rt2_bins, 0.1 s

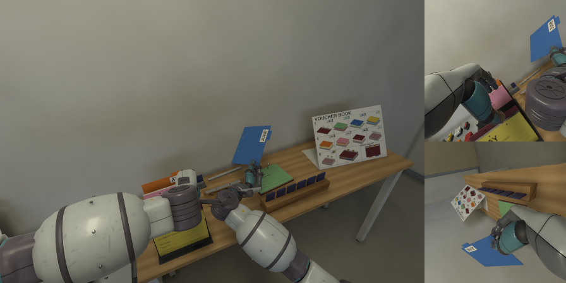R 731 -361 239, 68 -64 35, -11 -57 -82, 0, tips 21 50 153, 33 67 154, 7 66 154. L 676 -52 286, 33 -8 -94, -91 23 -34, 64, tips 21 -15 154, 34 -100 154, 9 -101 154. Base. Camera 187 51 822, 77 -32 -55, -45 -89 -10

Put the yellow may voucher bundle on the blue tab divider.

0 129 130 122 145 124 115 255 128 128 128 128 128 128 128 128 128 126 139 121 128 129 133 116 128 128 128 128 128 128 128 128 128 128 128 128
